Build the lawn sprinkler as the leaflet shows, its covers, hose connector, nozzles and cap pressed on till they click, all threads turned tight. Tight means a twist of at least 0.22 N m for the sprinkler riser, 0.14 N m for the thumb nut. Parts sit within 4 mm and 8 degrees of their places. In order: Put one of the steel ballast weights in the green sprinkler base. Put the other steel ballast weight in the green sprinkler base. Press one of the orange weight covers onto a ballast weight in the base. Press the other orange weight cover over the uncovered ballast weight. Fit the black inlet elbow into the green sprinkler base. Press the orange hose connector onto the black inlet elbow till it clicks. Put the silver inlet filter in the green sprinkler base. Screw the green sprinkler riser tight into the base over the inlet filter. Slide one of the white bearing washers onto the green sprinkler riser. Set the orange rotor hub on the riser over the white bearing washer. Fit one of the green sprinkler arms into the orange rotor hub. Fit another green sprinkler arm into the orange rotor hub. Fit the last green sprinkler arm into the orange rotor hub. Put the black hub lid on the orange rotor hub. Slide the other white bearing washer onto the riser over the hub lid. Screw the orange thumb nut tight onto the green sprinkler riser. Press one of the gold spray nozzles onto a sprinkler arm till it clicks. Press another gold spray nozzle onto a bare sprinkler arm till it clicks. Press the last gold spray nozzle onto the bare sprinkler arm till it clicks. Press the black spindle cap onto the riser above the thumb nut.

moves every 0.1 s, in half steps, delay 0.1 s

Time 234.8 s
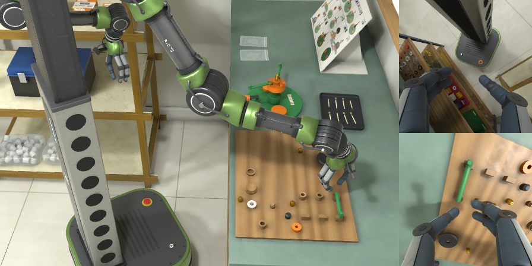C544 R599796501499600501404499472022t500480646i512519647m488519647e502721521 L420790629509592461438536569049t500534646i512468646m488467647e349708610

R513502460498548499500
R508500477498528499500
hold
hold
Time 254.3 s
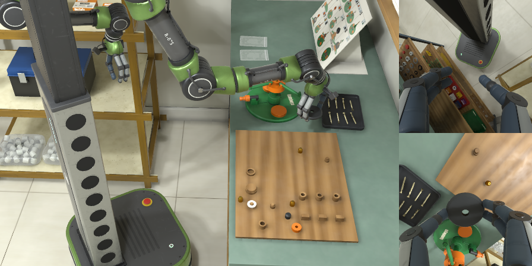C544 R590784576501600499427500432059t500461645i512538646m488538647e493726543 L420790630509592461438536569049t500534646i512468646m488467647e349708610

R447444618499458502500
R453448605500464500500
R460458587500470500500
R475472555502482501500
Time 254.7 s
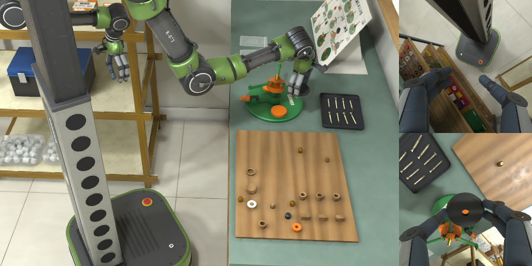C544 R582775596500600499445500416059t500461645i512538646m488538647e493725548 L420790630509592461438536569049t500534646i512468646m488467647e349708610

hold
R494494507
hold
hold
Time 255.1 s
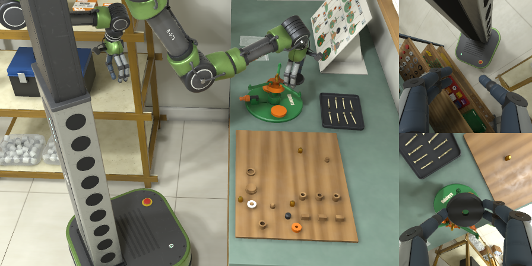C544 R579772603500600500452500412059t500461645i512538646m488538647e493725550 L420790630509592461438536569049t500534646i512468646m488467647e349708610

hold
hold
hold
B499509500
B498524501
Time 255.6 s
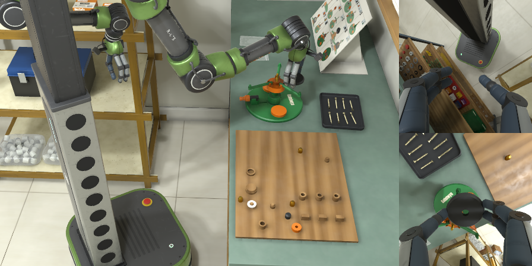C544 R579772603500600500452500412059t500461645i512538646m488538647e493725550 L420790630509592461438536569049t500534646i512468646m488467647e349708610

B497539501
B497546501
B497544501
B498534501
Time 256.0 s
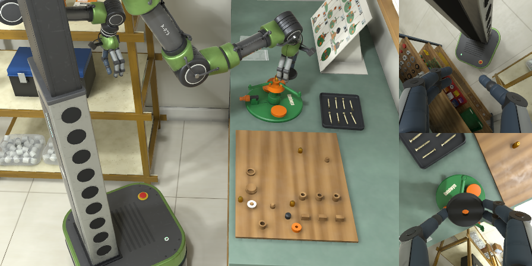C544 R572772614500600500452500412059t500461645i512538646m488538647e486725562 L414790640509592461437536569049t500534646i512468646m488467647e342708620

B499517500
hold
hold
hold
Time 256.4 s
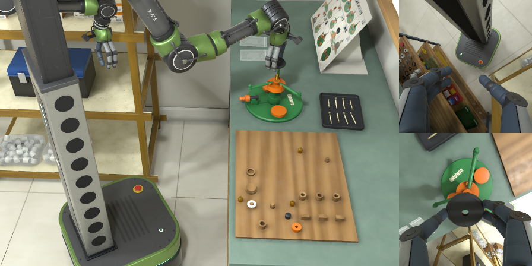C544 R566771624501600499452500412059t500461645i512538646m488538647e481725570 L407791651510591460437537569049t500534646i512468646m488467647e336708631

hold
hold
hold
hold
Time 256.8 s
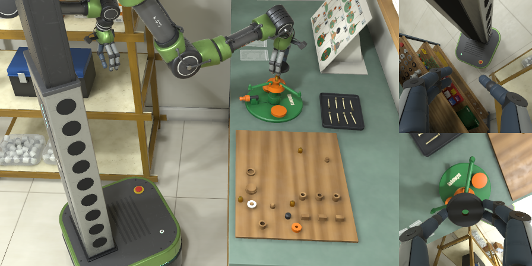C544 R568772621500600500452500412059t500461645i512538646m488538647e482725569 L409790648509592461437536569049t500534646i512468646m488467647e337708629

hold
hold
hold
hold
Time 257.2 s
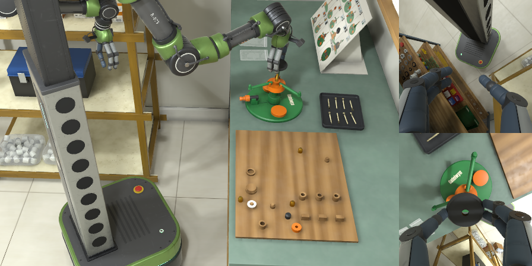C544 R567771623500600500452500412059t500461645i512538646m488538647e481725570 L408790649509591461437536569049t500534646i512468646m488467647e337708629

hold
R496510501
R496520501
R496528501
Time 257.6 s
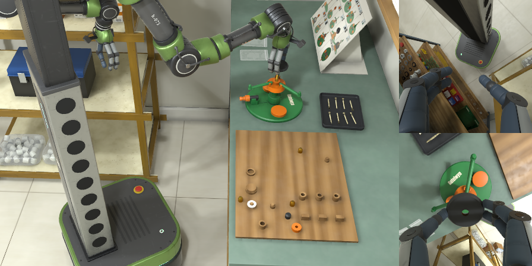C544 R568772622500600500452500412059t500461645i512538646m488538647e481725570 L409790649509592461437536569049t500534646i512468646m488467647e337708629

R498524499
R498516499
hold
hold
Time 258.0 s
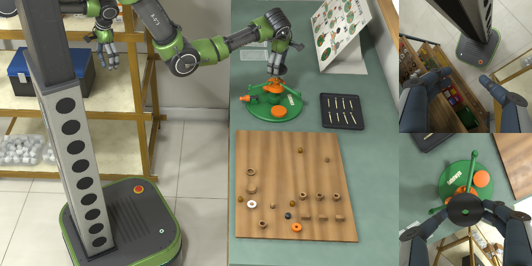C544 R567776622500600500452500412059t500461645i512538646m488538647e481725570 L409790649509592461437536569049t500534646i512468646m488467647e337708629

hold
hold
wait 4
R501506496498500501500
R501516496
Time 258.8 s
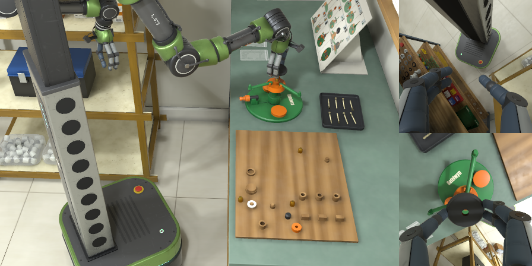C544 R567777622500600500452500412059t500461645i512538646m488538647e481725570 L409790649509592461437536569049t500534646i512468646m488467647e337708629

R501530496
R499538498
R499538498
R499534498
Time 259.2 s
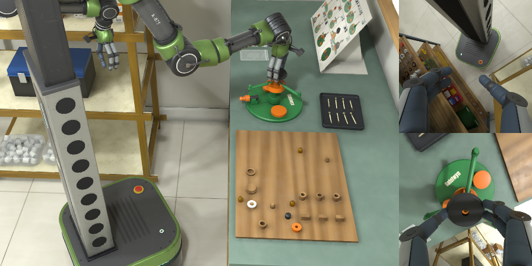C544 R568781622499600499452499412059t500461645i512538646m488538647e482725570 L409790649509592461437536569049t500534646i512468646m488467647e337708629

R498526499
R498520499
R498514499
R498510499
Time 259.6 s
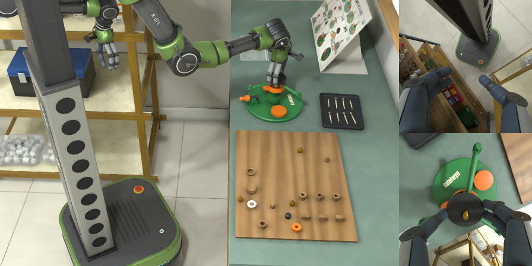C544 R568786622499600499452499412059t500461645i512538646m488538647e482725570 L409790649509592461437536569049t500534646i512468646m488467647e337708629

hold
R498500499500500500500
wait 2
Rt500507499i500494499m500494499
Rt500501500i500500501m500500501
Rt500499500i500502500m500502500
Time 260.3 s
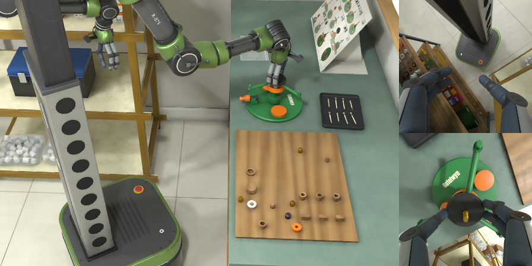C544 R568787622499600499452498412060t500461645i512538646m488538647e482725570 L409790649509592461437536569049t500534646i512468646m488467647e337708629

Rt500497500i500503500m500503500
Rt500496500i500503500m500503500
Rt500495500i500504500m500504500
hold
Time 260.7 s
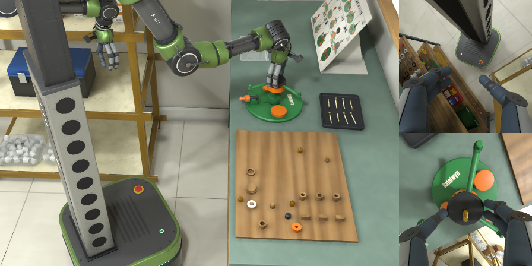C544 R568787622499600499452498412067t500457645i512542647m488541647e482725570 L409790649509592461437536569049t500534646i512468646m488467647e337708629

hold
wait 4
R499488498
R499472498
R498450493
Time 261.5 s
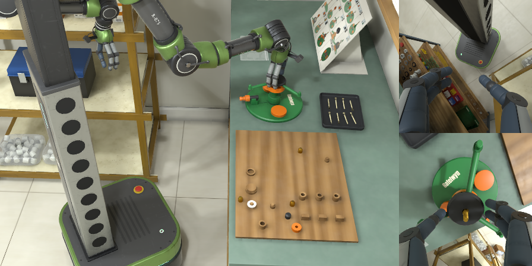C544 R568787622499600499452498412072t500455645i512544647m488544647e482725570 L409790649509592461437536569049t500534646i512468646m488467647e337708629

R496434484500502500500t500505501i500496500m500496500
R495434449500504500500t500513501i500488500m500488500
R495448412500510500500t500512500i500488500
R493478378500512500500t500512500i500488500m500488500
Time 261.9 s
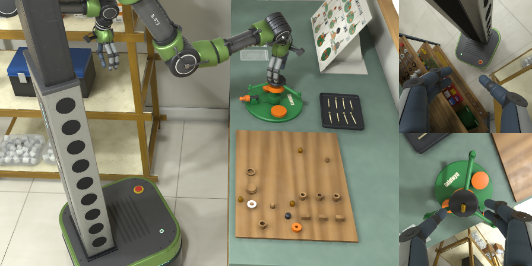C544 R568778620499600499451499413063t500459646i512540647m488540647e481725569 L409790649509592461437536569049t500534646i512468646m488467647e337708629

R494502362500514500500t500502499i500499499m500498499
R493520355500514500500t500506499i500495499m500495499
R493526355500514500500t500502500i500498500m500498500
R493530355500516500500t500506499i500495499m500495499
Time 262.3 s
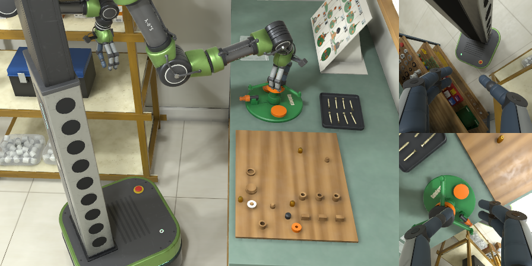C544 R567776599499600499445499416045t500469645i512531646m488531646e475728561 L409790649509592461437536569049t500534646i512468646m488467647e337708629

R493528357500516500500t500502500i500498500m500498500
R491528357498516499500t500502500m500498500
R487528358498516499500t500506499i500495500m500495500
R482530359498516499500t500500501i500500501m500500501
